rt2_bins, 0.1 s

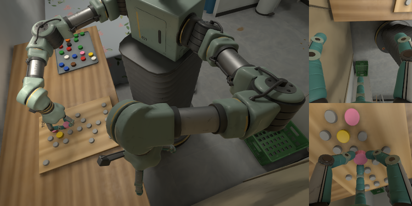R 598 -119 858, -1 0 -100, -100 -5 1, 26, tips 0 -21 146, 18 10 146, -18 10 146. L 496 331 1077, 0 0 -100, 0 -100 0, 142, tips 0 82 147, 71 -41 147, -71 -41 147. Base. Camera 557 441 1574, -37 -37 -85, -66 75 -4

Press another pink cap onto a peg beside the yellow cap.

0 129 129 128 128 128 128 235 128 128 128 128 128 128 128 128 128 128 128 128 128 128 128 0 128 128 128 128 128 128 128 128 128 128 128 128
